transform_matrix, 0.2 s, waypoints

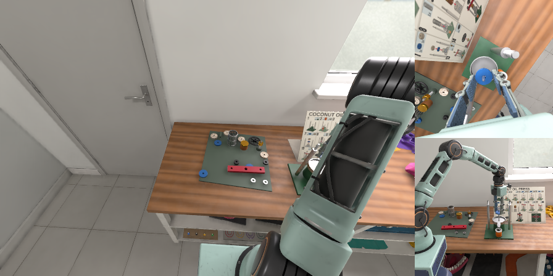R 472 -380 171, 0 0 -100, -75 -66 0, 45. Base. Camera 1 140 737, 70 4 -71, 6 -100 0
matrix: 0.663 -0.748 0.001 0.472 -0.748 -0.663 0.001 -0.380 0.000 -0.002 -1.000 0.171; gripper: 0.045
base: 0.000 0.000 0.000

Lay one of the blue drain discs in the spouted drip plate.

matrix: 0.670 -0.742 0.003 0.472 -0.742 -0.670 -0.001 -0.380 0.003 -0.002 -1.000 0.122; gripper: 0.041
